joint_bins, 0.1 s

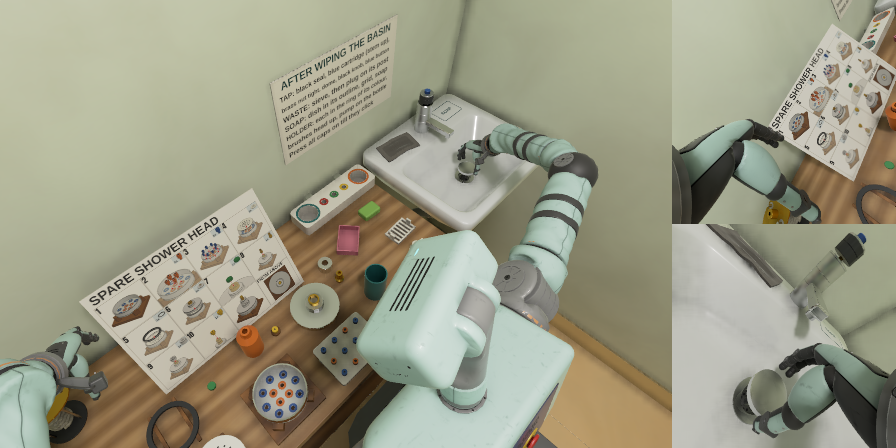R joints 65 100 -93 63 148 -29 -16, 473 -705 39, 0 0 -100, 94 -35 0, 63, tips 13 0 104, 21 76 105, 5 75 105. L joints 73 99 -33 99 130 -90 32, 519 380 314, 0 0 -100, -94 34 0, 81, tips 13 10 103, 18 -89 104, 3 -90 105. Torso joints 166. Base. Camera 74 220 968, 45 -39 -80, -69 -72 -4

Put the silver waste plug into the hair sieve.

129 120 131 115 130 121 128 200 128 128 128 128 128 128 128 128 128 128 128 128 128 128 128 128 255 128 128 128 128 128 128 128 128 128 128 128 128 128
